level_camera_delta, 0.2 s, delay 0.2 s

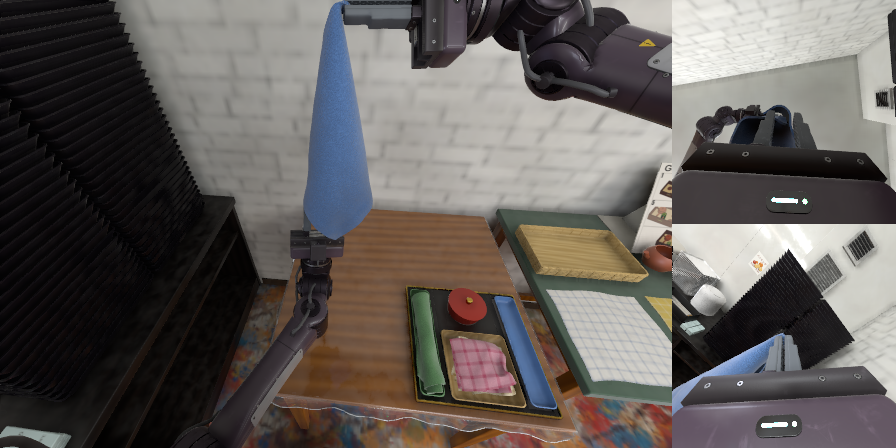R 20 35 384, -100 0 -7, -4 -81 58, 2. L -37 339 415, 5 -93 36, -99 -10 -12, 26. Base. Head 6 44. Camera 1453, 0 70 72, 100 0 0

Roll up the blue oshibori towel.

R495483500500500500501 L511483493502496490500 B500500500
